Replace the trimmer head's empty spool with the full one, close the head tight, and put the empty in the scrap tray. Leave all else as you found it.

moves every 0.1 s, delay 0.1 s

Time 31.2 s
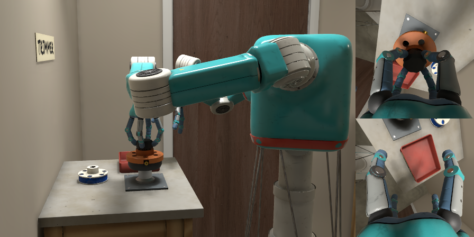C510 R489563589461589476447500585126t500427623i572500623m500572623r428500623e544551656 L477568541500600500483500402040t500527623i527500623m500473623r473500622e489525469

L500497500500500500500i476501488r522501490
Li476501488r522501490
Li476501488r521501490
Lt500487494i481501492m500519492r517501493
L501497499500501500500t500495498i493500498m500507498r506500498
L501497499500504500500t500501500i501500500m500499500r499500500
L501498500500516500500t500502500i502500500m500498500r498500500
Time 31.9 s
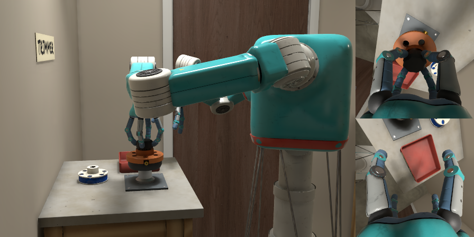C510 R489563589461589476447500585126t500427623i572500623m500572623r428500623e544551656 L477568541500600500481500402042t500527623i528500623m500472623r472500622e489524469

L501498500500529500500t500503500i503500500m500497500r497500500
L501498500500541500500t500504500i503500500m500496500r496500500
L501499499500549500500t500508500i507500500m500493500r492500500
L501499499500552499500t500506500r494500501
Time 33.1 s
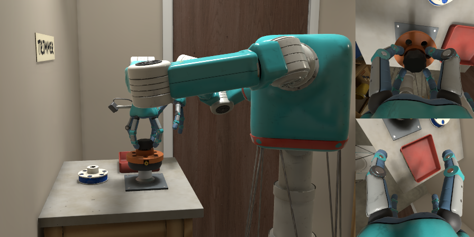C510 R489563589461589476447500585126t500427623i572500623m500572623r428500623e544551656 L477568541500600500432500573059t500536623i537500623m500464623r464500623e488519469

L501499500500553500500
L501499499500554500500
L501498499501554499500
L501498500501553499500
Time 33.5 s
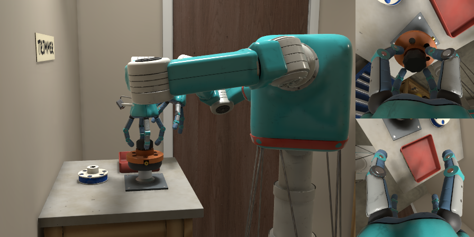C510 R489563589461589476447500585126t500427623i572500623m500572623r428500623e544551656 L477568541500600500507500600059t500536623i537500623m500464623r464500623e488517469

L501499500500553500500
L501499500500554500500
L501499500501554500500
L501499499501553500500
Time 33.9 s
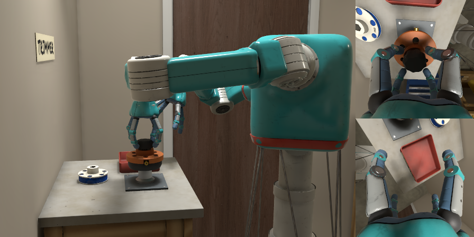C510 R489563589461589476447500585126t500427623i572500623m500572623r428500623e544551656 L477568541500600500577500564059t500536623i537500623m500464623r464500623e488516469

L501499499500553500500
L501498500500554500500
L501498500500554500500
L501499500500553500500
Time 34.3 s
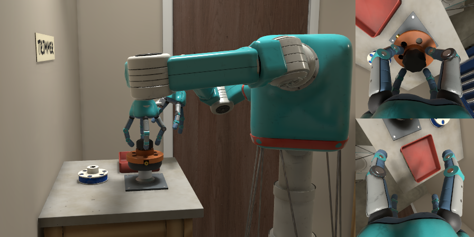C510 R489563589461589476447500585126t500427623i572500623m500572623r428500623e544551656 L477568541500600500599500489059t500536623i537500623m500464623r464500623e488515468

L500499500500553499500
L500499500500554499500
L501499500501550500500
L501499500501531500500
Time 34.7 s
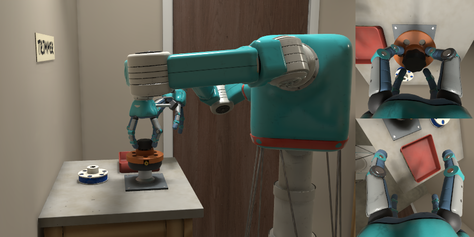C510 R489563589461589476447500585126t500427623i572500623m500572623r428500623e544551656 L477569541500600500562500422059t500536623i537500623m500464623r464500623e488514469

L501498499500511500500
hold
L501499500
L501499500t500497500i496500500m500504500r504500500
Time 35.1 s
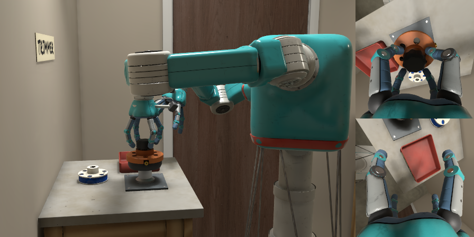C510 R489563589461589476447500585126t500427623i572500623m500572623r428500623e544551656 L477569541500600500554500416059t500536623i537500623m500464623r464500623e488514469

L501499500500499500500t500489500i488500500m500512500r512500500
L501499500500495500500t500489500i488500500m500512500r512500500
L501498500500477500500t500489500i488500500m500512500r512500500
L501498500500458500500t500498499i495500498m500505498r504500498
L501499500500450500500t500491496i485500494m500515494r514500494
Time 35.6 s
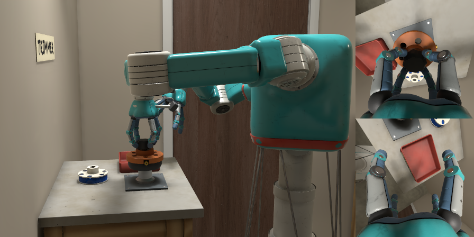C510 R489563589461589476447500585126t500427623i572500623m500572623r428500623e544551656 L477568541500600500573500431043t500528624i529500624m500472624r472500624e488514469

L501499500499448501500t500485492i476500488m500524488r523500488
L501498500499448501500t500483493i475500488m500525488r525500488
L501498500500448501500t500484493
L501497499500448500500
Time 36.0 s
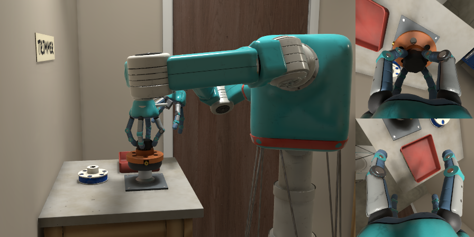C510 R489563589461589476447500585126t500427623i572500623m500572623r428500623e544551656 L477569541500600500599500512041t500527622i527500623m500473623r473500623e488516469

L501497500500448500500
L501497500500447500500r523500489
L501497500500447501500
L500497500499448501500
